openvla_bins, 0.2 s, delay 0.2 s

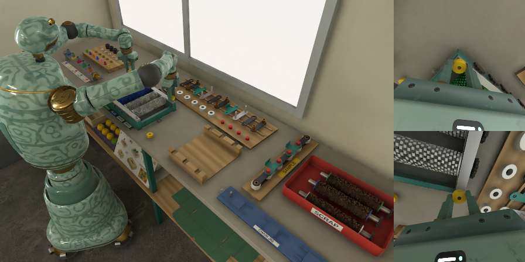R -133 -179 1438, 2 75 66, 35 -62 70, 30. L -405 -368 1662, 1 76 65, 94 21 -26, 30. Base. Camera 888, -2 -75 -66

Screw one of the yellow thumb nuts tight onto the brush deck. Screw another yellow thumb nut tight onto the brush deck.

128 128 128 127 60 70 104 128 128 128 127 61 69 105 128 128 128
